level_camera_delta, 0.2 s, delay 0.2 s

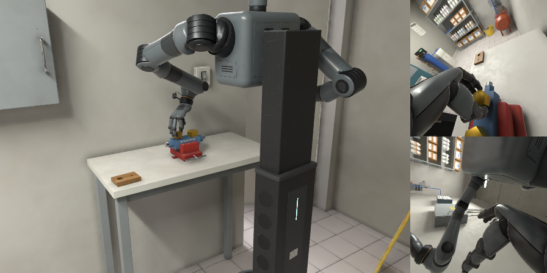R 147 191 1524, -94 12 32, -32 -67 -67, 96, tips 17 -13 122, 29 106 123, 6 107 125, -18 107 121. L -135 446 1539, 0 100 0, 44 0 90, 38, tips 16 -20 123, 26 -74 125, 6 -75 125, -14 -43 56. Base. Camera 1420, 0 29 96, 100 1 0

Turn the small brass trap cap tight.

R500500500t500500500 L500503498500407500507t500503500i500497500m500497500r500502508 B500500500
